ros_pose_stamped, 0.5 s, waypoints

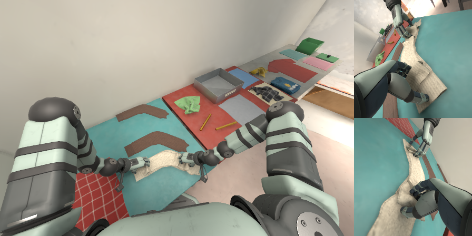R 323 -90 815, 1 1 -100, 50 87 1, 40, tips 12 13 104, 17 64 105, 3 67 105, -11 62 102. L 331 156 819, 0 2 -100, -41 91 2, 64, tips 13 -1 104, 18 -78 106, 3 -78 105, -10 -78 103. Base. Head -8 52. Camera 129 -10 1498, 61 -8 -79, -14 -99 0
right_pose: {position: {x: 0.3228, y: -0.0899, z: 0.8153}, orientation: {x: 0.259, y: 0.966, z: 0.005, w: 0.002}}
right_gripper: {position: 0.0398}
right_thumb: {thumb_x: 0.0125, thumb_y: 0.0133, thumb_z: 0.1043}
right_index: {index_x: 0.0171, index_y: 0.0645, index_z: 0.1046}
right_middle: {middle_x: 0.0033, middle_y: 0.0669, middle_z: 0.1049}
right_ring: {ring_x: -0.0107, ring_y: 0.0623, ring_z: 0.1024}
left_pose: {position: {x: 0.3309, y: 0.1558, z: 0.8189}, orientation: {x: -0.211, y: 0.977, z: 0.008, w: 0.003}}
left_gripper: {position: 0.0641}
left_thumb: {thumb_x: 0.0127, thumb_y: -0.0011, thumb_z: 0.1043}
left_index: {index_x: 0.0176, index_y: -0.0777, index_z: 0.1055}
left_middle: {middle_x: 0.0031, middle_y: -0.0779, middle_z: 0.1053}
left_ring: {ring_x: -0.0103, ring_y: -0.0779, ring_z: 0.1025}
base: {forward: 0.0000, left: 0.0000, turn_left: 0.000}
head: {pan: -0.138, tilt: 0.908}

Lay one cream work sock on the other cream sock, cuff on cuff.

right_pose: {position: {x: 0.3196, y: -0.0961, z: 0.8135}, orientation: {x: 0.259, y: 0.966, z: 0.004, w: 0.002}}
right_gripper: {position: 0.0383}
right_thumb: {thumb_x: 0.0130, thumb_y: 0.0128, thumb_z: 0.1041}
right_index: {index_x: 0.0180, index_y: 0.0636, index_z: 0.1049}
right_middle: {middle_x: 0.0032, middle_y: 0.0648, middle_z: 0.1049}
right_ring: {ring_x: -0.0107, ring_y: 0.0589, ring_z: 0.1024}
left_pose: {position: {x: 0.3283, y: 0.1623, z: 0.8167}, orientation: {x: -0.211, y: 0.977, z: 0.009, w: 0.003}}
left_gripper: {position: 0.0642}
left_thumb: {thumb_x: 0.0128, thumb_y: -0.0005, thumb_z: 0.1044}
left_index: {index_x: 0.0176, index_y: -0.0779, index_z: 0.1058}
left_middle: {middle_x: 0.0029, middle_y: -0.0781, middle_z: 0.1050}
left_ring: {ring_x: -0.0102, ring_y: -0.0781, ring_z: 0.1025}
head: {pan: -0.136, tilt: 0.908}
